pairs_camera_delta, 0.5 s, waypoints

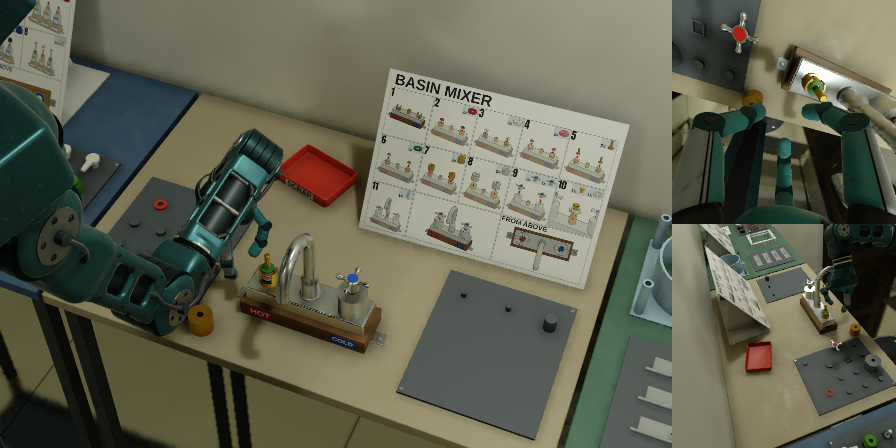R -165 53 1646, 5 74 67, 85 32 -42, 49, tips 0 -33 152, 28 16 152, -28 16 153. Base. Camera 1383, 0 -68 -73

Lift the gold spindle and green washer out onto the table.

position x=+49 y=-14 z=+18 rotation rx=+4.7 ry=+1.8 rz=+5.6 grip=-1 thumb thumb_x=+0 thumb_y=+0 thumb_z=+0 index index_x=+0 index_y=+0 index_z=+0 middle middle_x=+1 middle_y=+0 middle_z=+0 | base forward=+0 left=+0 turn_left=+0.0
